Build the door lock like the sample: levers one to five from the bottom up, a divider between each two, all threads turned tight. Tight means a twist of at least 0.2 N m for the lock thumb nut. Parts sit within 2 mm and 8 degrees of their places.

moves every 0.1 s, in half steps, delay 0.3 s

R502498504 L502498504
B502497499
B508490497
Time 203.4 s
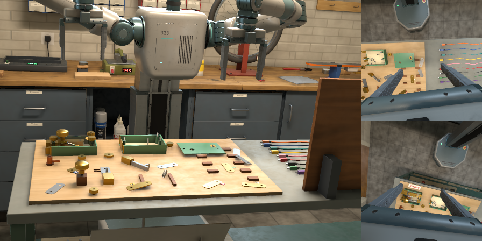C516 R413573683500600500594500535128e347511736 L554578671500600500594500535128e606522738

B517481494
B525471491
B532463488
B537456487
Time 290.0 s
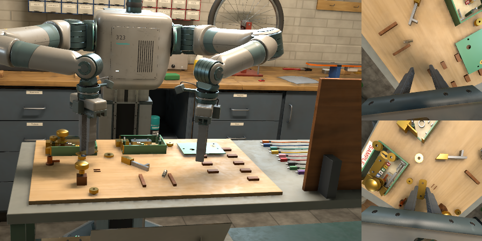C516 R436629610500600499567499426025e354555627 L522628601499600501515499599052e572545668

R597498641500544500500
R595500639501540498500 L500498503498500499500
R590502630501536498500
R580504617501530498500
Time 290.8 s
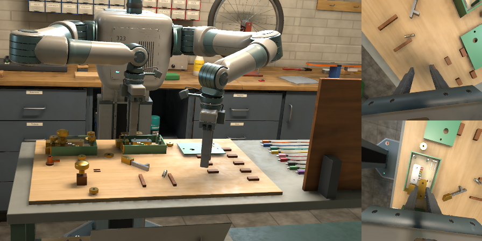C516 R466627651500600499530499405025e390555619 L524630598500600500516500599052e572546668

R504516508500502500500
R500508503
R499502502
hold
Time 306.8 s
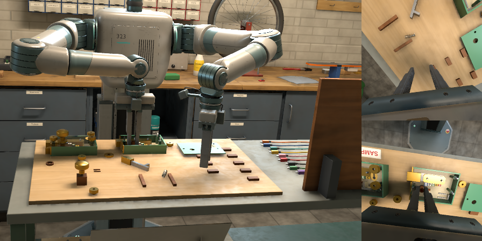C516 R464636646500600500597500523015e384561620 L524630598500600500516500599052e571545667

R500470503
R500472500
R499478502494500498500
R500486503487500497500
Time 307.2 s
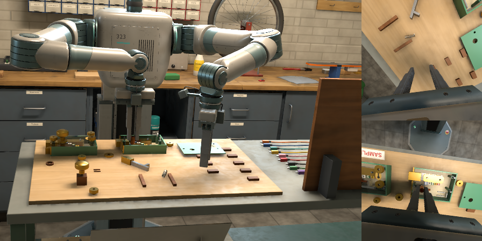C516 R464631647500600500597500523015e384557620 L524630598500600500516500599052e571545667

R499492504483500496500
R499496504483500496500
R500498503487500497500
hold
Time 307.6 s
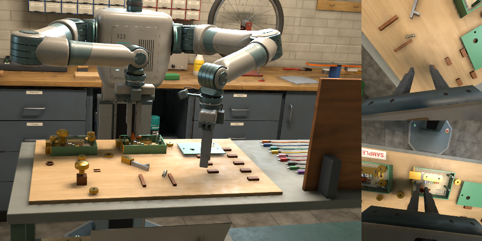C516 R464628647501600495597500523015e385554620 L524630598500600500516500599052e571545667

hold
R499498502
hold
hold
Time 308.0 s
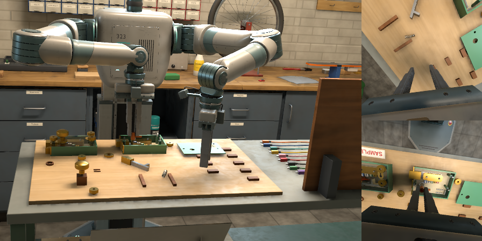C516 R464628647503599489597500523015e386554619 L524630598500600500516500599052e571545667

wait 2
R499502502498500499500
R499506502
R499510502498498499500
R499512502
R499514502
R499514502
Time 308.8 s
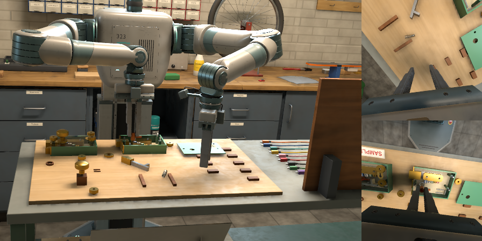C516 R464629647503599489597499523015e385554619 L524630598500600500516500599052e571545667

R500512503
R500512503
R500512503
R499512502
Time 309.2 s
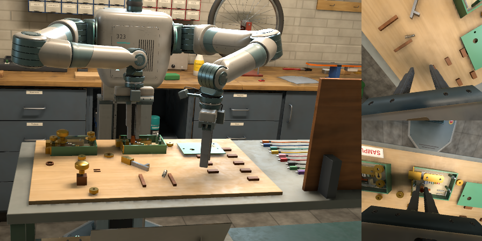C516 R464631646503599489597499524015e385556619 L524630598500600500516500599052e571545667

R499512502
R499512502
R499512502
R499510502
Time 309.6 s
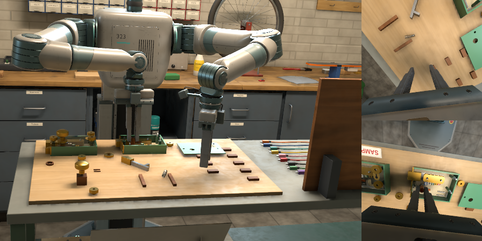C516 R464634647503599489597499524015e385558619 L524630598500600500516500599052e571545667

R499508504
R499506504
R499506504504500501500
R499506502510500503500
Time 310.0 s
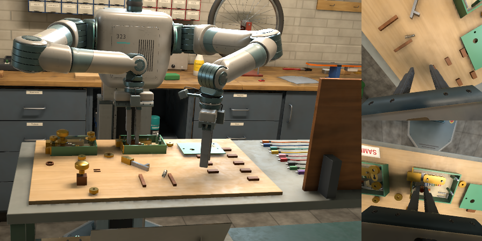C516 R464636646503599489597499524015e385559620 L524630598500600500516500599052e571545667

R500506500516500503500
R500508500517500504500
hold
R499508502
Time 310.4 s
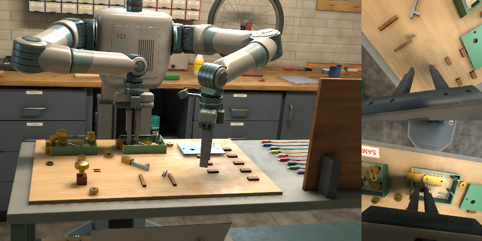C516 R464636647502600493597500524015e385560620 L524630598500600500516500599052e571545667

R499508502503500500500
hold
hold
hold
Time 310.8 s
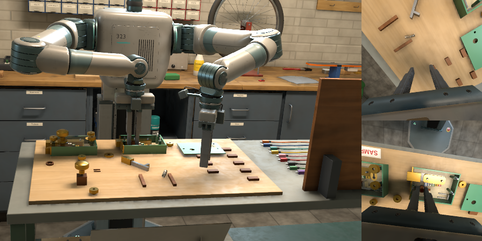C516 R464636646501600498597499524015e384561620 L524630598500600500516500599052e571545667

R499498502
hold
hold
hold
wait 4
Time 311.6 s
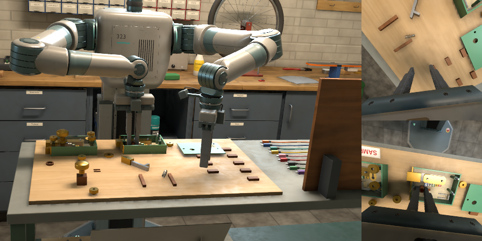C516 R464637646501600499597499523015e384561620 L524630598500600500516500599052e571545667

R499498502500500500510
R499498502500500500507
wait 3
R500500503
R499498504
R499488504
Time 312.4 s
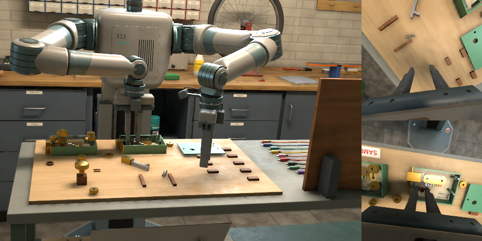C516 R464637646501600499597499523022e384561620 L524630598500600500516500599052e571545667

R500472500499502502500
R502454488499508502500
R506444471500520500500
R509452438500544500500
R512466406500566500540
R514484385502584501540
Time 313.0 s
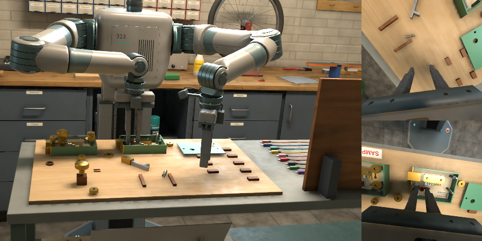C516 R464633645501600499598500521022e384557620 L524630598500600500516500599052e571545667

R516496379503592500540
R515506383501588498540
R513514395500580500540
R510526415498564499522
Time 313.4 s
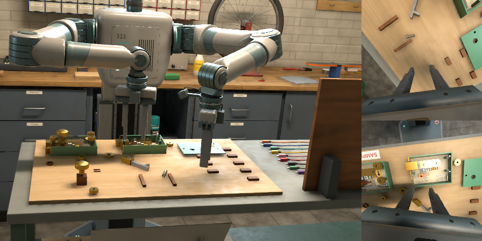C516 R467628631500600499599500486072e383556620 L524630598500600500516500599052e571545667

R508534437497548500500e514514499
R505534463497530500500e510516500
R504526483
R501514496498506499500
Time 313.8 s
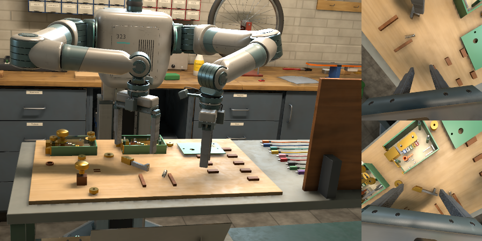C516 R469630614500600501584500446122e384558620 L524630598500600500516500599052e571545667

hold
hold
hold
R499500502
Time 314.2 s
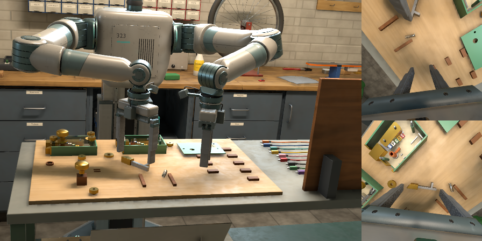C516 R470635611500600500578500438122e385560620 L524630598500600500516500599052e571545667

R499504502
R502512501
R502520501
R500524503
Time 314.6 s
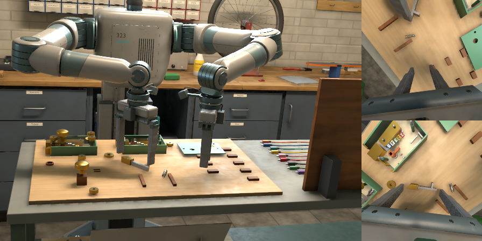C516 R470635611500600500578500438122e385560620 L524630598500600500516500599052e571545667

R499522502
R499516502500502500500
R499510502
R499504502500500500477
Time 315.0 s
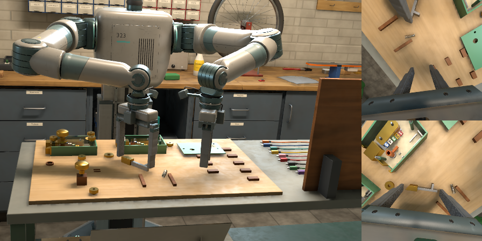C516 R470639611500600500578500438122e385562620 L524630598500600500516500599052e571545667

hold
hold
hold
R499496502
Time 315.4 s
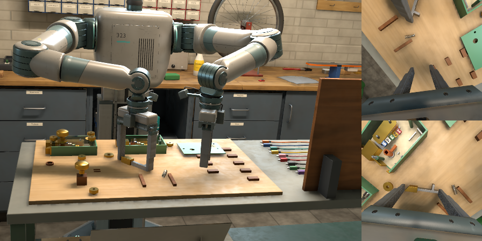C516 R470640611500600500578500438110e385563620 L524630598500600500516500599052e571545667

R499486502
R499472504499496502500
R497448513497482503500
R496430527495464503500
R493426553492442504500
R488434578491426505500
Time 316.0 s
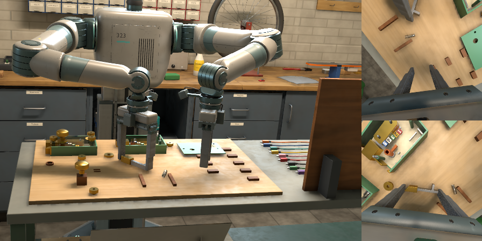C516 R470638611500600500579500439110e385561620 L524630598500600500516500599052e571545667

R485456598489416504500
R484474605489414504500
R485490604489420504500
R486500597490428502500
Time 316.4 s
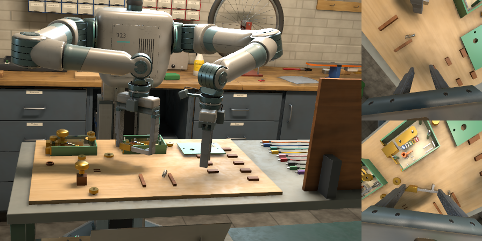C516 R469627619499600495594499466110e384554620 L524630598500600500516500599052e571545667

R490512582492444501500
R492520563496458499500e503506500
R496522540497474500500e506512499
R496520520e501514498
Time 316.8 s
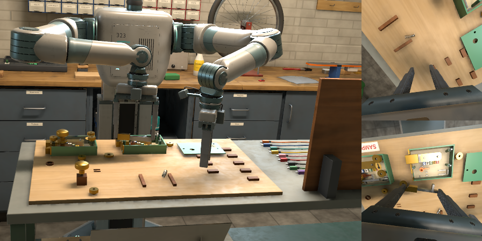C516 R466626636502599487599500513110e384553620 L524630598500600500516500599052e571545667

R498514509500496500500e500512500
hold
hold
hold
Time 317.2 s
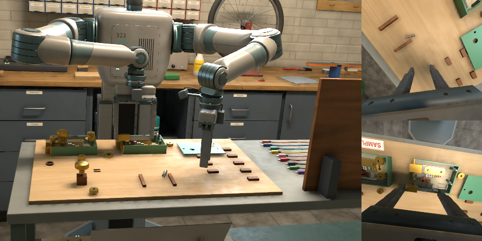C516 R465630641503599486597500524110e385554619 L524630598500600500516500599052e571545667

hold
R499500502
R500504503
R500506503
R500508503
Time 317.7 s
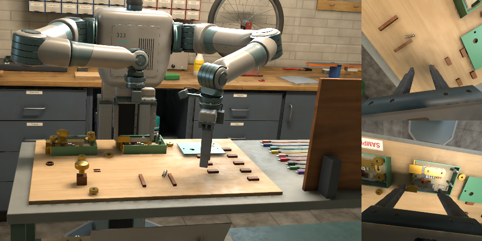C516 R465630641503599487597500524110e385554619 L524630598500600500516500599052e571545667

R499506504
R498504506
R497504507503500500500
R498504506509500502500
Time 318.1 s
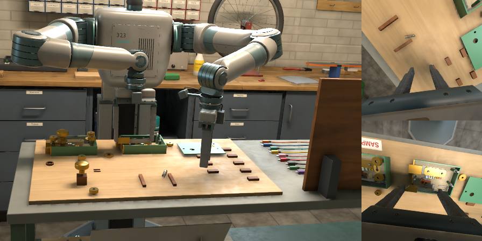C516 R466632641503599487597500524110e385555619 L524630598500600500516500599052e571545667

R499508504513502503500
R499510504517502504500
R499512504516502503500
R499512504516502503500
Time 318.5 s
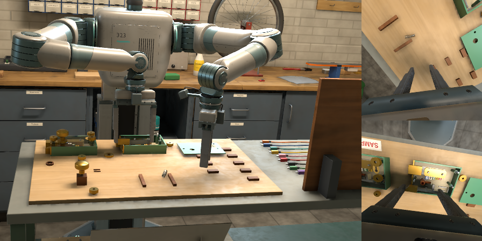C516 R465633642502600491597500524110e385556620 L524630598500600500516500599052e571545667

R499512504515502504500
R499512504
R499512504506502502500
R500512503
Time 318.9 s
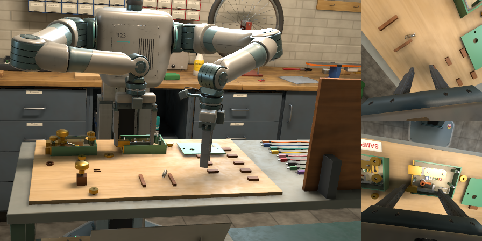C516 R465635641501600498597500523110e384559620 L524630598500600500516500599052e571545667

R500510503
R500510503500500500500
R500508503
R500506503498498499500
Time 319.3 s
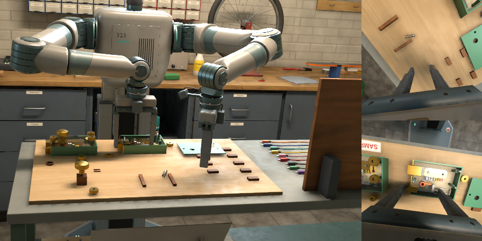C516 R466638641500600501597500523110e384560620 L524630598500600500516500599052e571545667

R500504503
hold
hold
hold
